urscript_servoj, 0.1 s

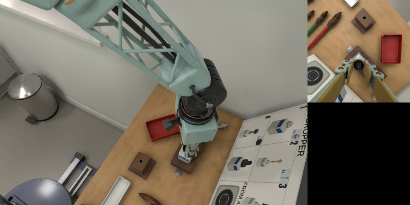R joints -41 53 92 0 35 3, 675 558 967, 0 0 -100, -62 79 0, 32. Torso joints 285. Camera 749 260 1689, -31 46 -83, 87 49 -4
servoj([-0.7125, 0.9292, 1.6027, 0.0051, 0.6118, 0.0450])
rq_move(208)
set_torso([0.285])

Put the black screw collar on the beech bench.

servoj([-0.7128, 0.9294, 1.6021, 0.0029, 0.6131, -0.3024])
rq_move(222)
